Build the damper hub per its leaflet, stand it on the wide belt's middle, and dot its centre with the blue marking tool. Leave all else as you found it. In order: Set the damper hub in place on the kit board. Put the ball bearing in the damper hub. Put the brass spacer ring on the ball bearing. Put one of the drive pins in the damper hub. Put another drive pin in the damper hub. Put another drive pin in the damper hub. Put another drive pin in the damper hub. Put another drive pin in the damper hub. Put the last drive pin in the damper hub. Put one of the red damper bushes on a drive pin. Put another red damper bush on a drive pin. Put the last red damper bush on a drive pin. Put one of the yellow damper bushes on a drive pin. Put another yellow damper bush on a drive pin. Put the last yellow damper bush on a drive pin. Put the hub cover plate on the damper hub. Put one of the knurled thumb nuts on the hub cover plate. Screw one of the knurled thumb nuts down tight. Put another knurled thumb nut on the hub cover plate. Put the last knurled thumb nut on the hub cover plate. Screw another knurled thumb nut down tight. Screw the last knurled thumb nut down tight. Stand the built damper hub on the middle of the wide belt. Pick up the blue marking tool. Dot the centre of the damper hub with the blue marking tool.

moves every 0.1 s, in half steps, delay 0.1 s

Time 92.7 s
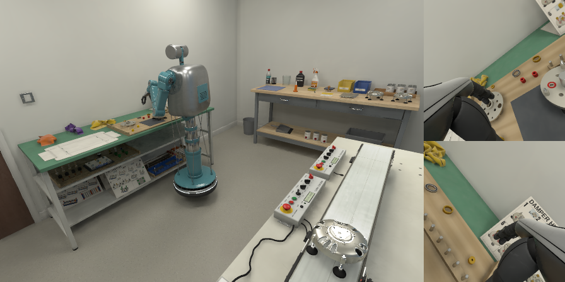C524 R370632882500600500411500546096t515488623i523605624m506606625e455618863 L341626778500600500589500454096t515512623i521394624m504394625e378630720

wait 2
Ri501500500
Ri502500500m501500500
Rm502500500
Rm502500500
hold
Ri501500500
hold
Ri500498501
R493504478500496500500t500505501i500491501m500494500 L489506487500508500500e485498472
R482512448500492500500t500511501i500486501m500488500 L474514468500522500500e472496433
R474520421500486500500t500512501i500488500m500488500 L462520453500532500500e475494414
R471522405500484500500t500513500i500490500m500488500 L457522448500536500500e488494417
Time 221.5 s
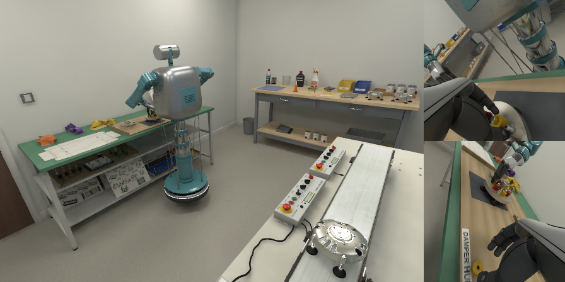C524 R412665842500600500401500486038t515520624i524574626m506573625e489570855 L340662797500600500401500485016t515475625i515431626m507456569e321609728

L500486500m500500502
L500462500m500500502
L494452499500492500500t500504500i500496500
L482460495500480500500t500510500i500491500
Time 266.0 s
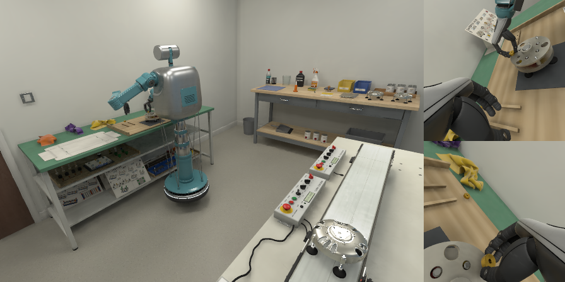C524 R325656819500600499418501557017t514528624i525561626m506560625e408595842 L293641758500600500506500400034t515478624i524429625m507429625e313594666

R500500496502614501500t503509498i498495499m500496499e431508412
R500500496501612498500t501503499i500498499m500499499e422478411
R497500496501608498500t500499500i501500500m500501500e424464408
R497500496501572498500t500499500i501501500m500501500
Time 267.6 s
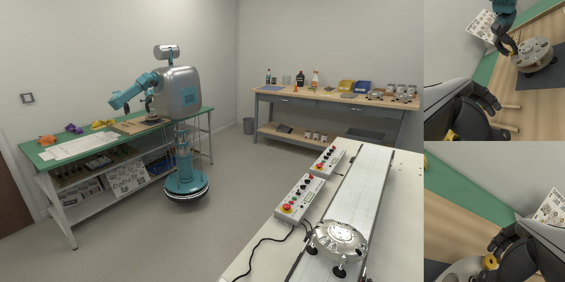C524 R325656819500600501449499586033t515523624i524570625m507571625e399592834 L293641758500600500506500400034t515478624i524429625m507429625e313594666

R500500500498386499500e551460566
R500500500498390499500
R499498502497408501500e519454533
R499498502496430503500e501450519
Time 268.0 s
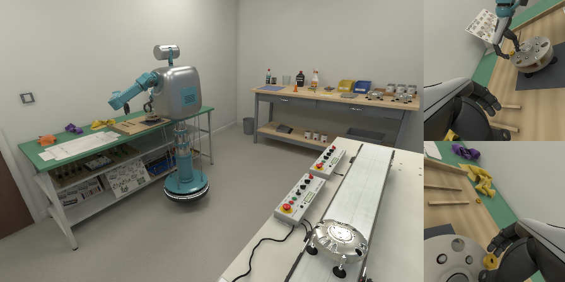C524 R326656818501600501402501521033t515523624i524570626m507571625e409584848 L293641758500600500506500400034t515478624i524429625m507429625e313594666

R497498501497440501500
R496498503500444500500t500502500i500497500m500498500
R496496503500448500500t500505500i500494500m500495500
R496496503499452502500i500494500
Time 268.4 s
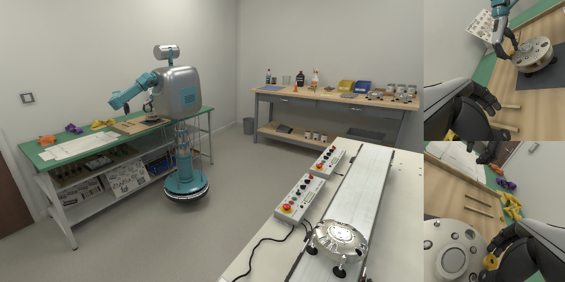C524 R325656818501600500404501473032t515523624i524570626m507570625e407575850 L293641758500600500506500400034t515478624i524429625m507429625e313594666

R497498501499452502500t500504500i500494500m500495500
R500500500500452500500t500499500i500494500m500495500e507556488
R500500500500446500500i500494500m500495500e497562476
R500502500500428500500i500499499m500495500e475560453
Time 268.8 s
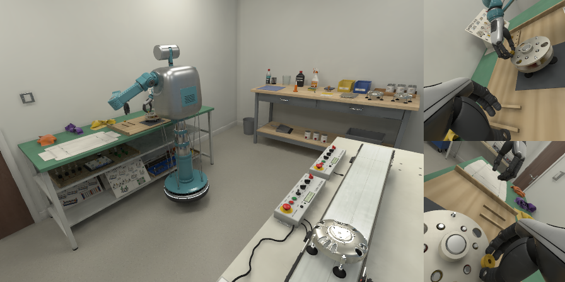C524 R325656819500600500419500441022t515527624i524562626m507564625e408581848 L293641758500600500506500400034t515478624i524429625m507429625e313594666

R502502501500414500500m500495500
R504502500500436500500m500495500
R503502499500476500500t501504499i499495499m500499499
R504502502503526499500t501509498i499493499m499497498
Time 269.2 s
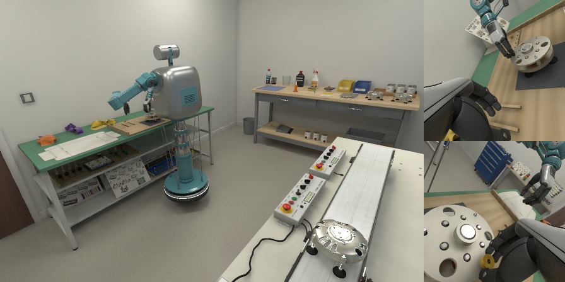C524 R325656818500600499458499409021t515525624i524562625m507559626e399588837 L292641758500600500506500400034t515478624i524429625m507429625e313594666

R503502504504566497500t501513497i499492498m499496497
R503502504503582499500
R504500502499576502500m500494497
R504500502499568502500t503510498
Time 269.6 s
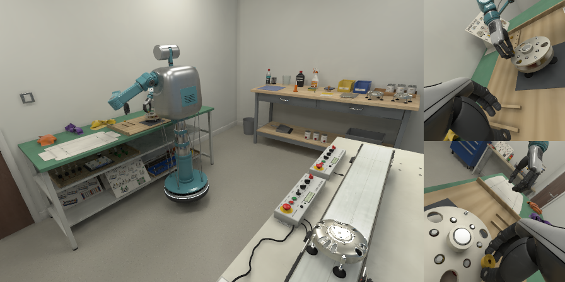C524 R325656819501600501429501430017t514528624i524560625m506560625e407588845 L293641758500600500506500400034t515478624i524429625m507429625e313594666

R502502501499564502500
R503500499500564500500i498492498e510484515
R504500497500566500500
R504502497499566502500
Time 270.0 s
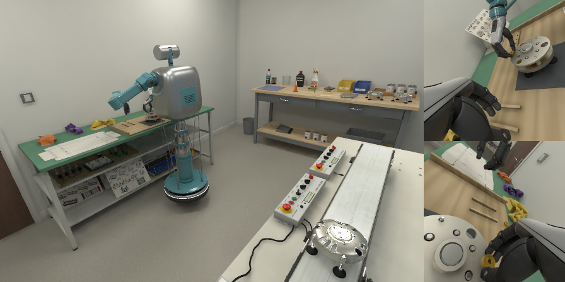C524 R325656819501600500404501471017t514528624i524560626m506560625e412584850 L293641758500600500506500400034t515478624i524429625m507429625e313594666

R504502497499574502500
R504502497499592502500e489542469
R502500496502608501500
R502500496502614501500
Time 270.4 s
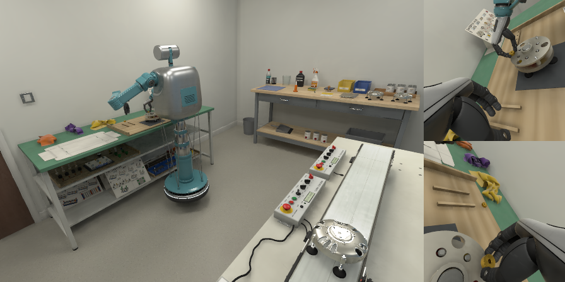C524 R325656819501600500404501527017t514528624i524560626m506560625e412591846 L293641758500600500506500400034t515478624i524429625m507429625e313594666

R500500496501614503500e444534425
R500500496501614503500
R501502494502614501500t502506499i499495499m500497499e427498412
R498500495502614501500t501501500i500499500m500499500e422474407
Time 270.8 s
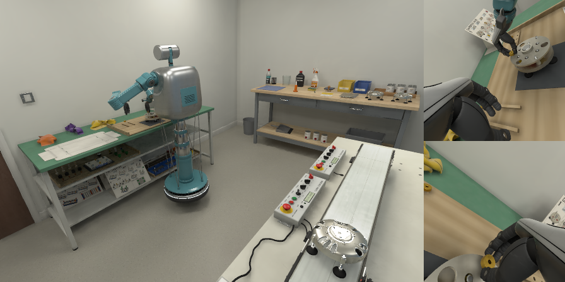C524 R325656819500600499456501590017t514527624i524560626m506560625e401598831 L293641758500600500506500400034t515478624i524429625m507429625e313594666

R498500495502596501500t500499500i500501500m500501500e434468415
R498500495502552501500t500499500i500502500m500501500
R497500496502516501500t500498500i500502500m500501500
Rt500497500i499502499m500501499
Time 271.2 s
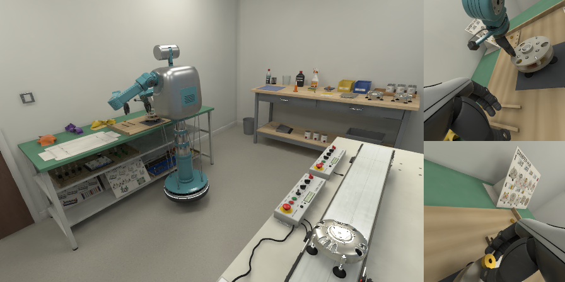C524 R325656819501600500519500598021t513527624i525563626m507563626e388593816 L292641758500600500506500400034t515478624i524429625m507429625e313594666

Rt501494500i500508499m500508499
Rt501497500i499509499m500509499
Rt501499500i500506499
Rt501501500i500501500m500501500
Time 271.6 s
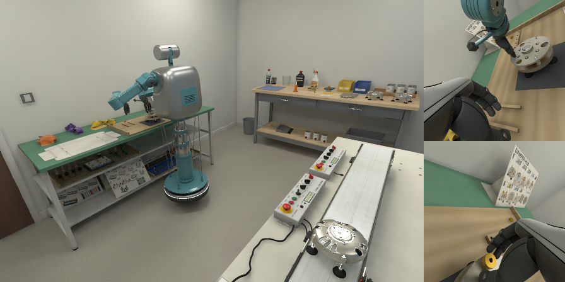C524 R325656818501600500519500598033t514522624i524570625m507569625e388593815 L293641758500600500506500400034t515478624i524429625m507429625e313594666

hold
R497500501499480502500
R497500501499436502500i500499500
R499500502500400500500m500500501e551494597
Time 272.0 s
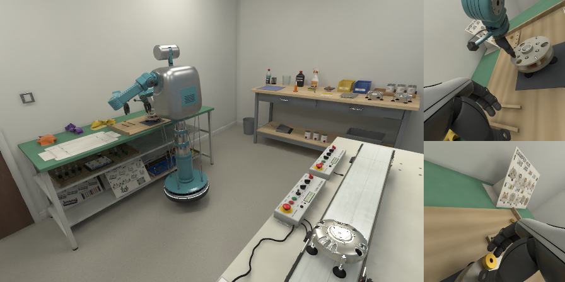C524 R325656818500600500514500599033t515523624i524571625m507571625e389594817 L292641758500600500506500400034t515478624i524429625m507429625e313594666

R502500501500388500500
R502500501500388500500e560474593
R500500500500388500500
R500500500498386499500e555462572
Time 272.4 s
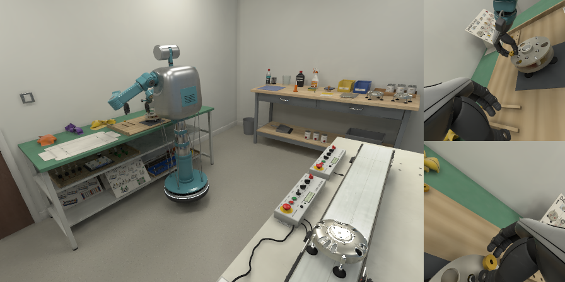C524 R325656819500600501441499581033t515523624i524570625m507571626e400591837 L293641758500600500506500400034t515478624i524429625m507429625e313594666

R502500501498386499500
R500498500497396501500
R498498499497418501500e508452524
R497498501497436501500e490444511
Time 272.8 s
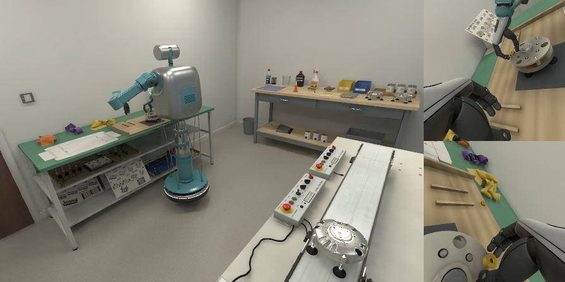C524 R325657818501600501401501512033t515523624i524570625m507571626e410583849 L293641758500600500506500400034t515478624i524429625m507429625e313594666

R499498502497444501500
R498496504499446502500t500504500i500495500m500494500
R496498503500450500500
R496498500500452500500t500504500i500495500m500494499
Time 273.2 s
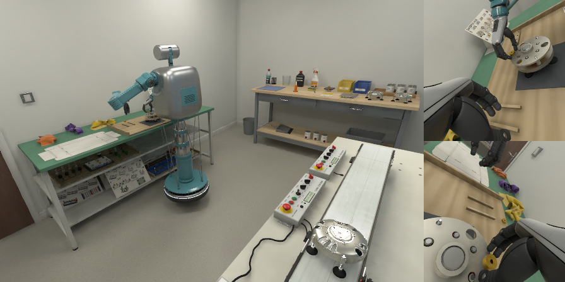C524 R325656819500600500405500468030t515524624i524569625m507569626e407574850 L293641758500600500506500400034t515478624i524429625m507429625e313594666

R499500497500452500500t500504500i500495500m500494499e509554491
R500500500499450502500t500499500i500495500m500495500
R499500502500438500500i500495500m500496500e488560467
R499500502501420498500t500501500i500499500m499500500e459554440
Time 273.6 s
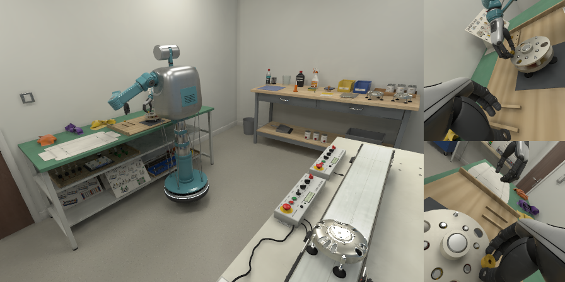C524 R325656819500600500422500437021t515526624i524563626m507562625e407582848 L293641758500600500506500400034t515478624i524429625m507429625e313594666

R503502499500422500500t500507499i499498499m500499499
R504502497500454500500t501511498i499495498m500497498
R502502501502500501500t501512497i499494498m500496498
R501502503503546499500
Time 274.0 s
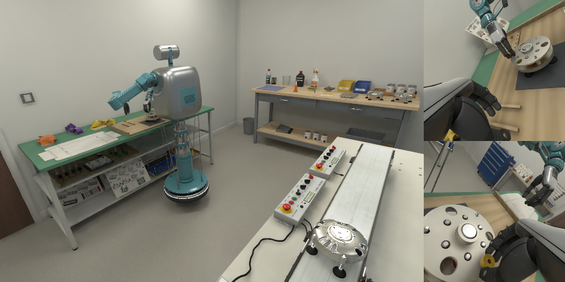C524 R325656819500600499460499408019t515527624i524562625m506560625e399589837 L292641758500600500506500400034t515478624i524429625m507429625e313594666

R501500503501578498500t501512497i499494498m500495498
R502500501500580500500
R500500500499570502500e534474538
R501500498499564502500
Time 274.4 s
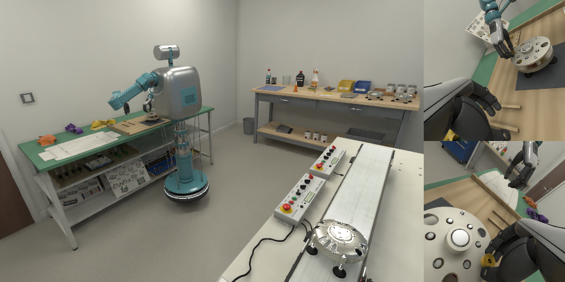C524 R325656819501600500424501435017t514529624i524562625m507560624e409589846 L293641758500600500506500400034t515478624i524429625m507429625e313594666

R501500498499564502500
R502500496500564500500
R502500496500566500500
R501500498500568500500e503526490
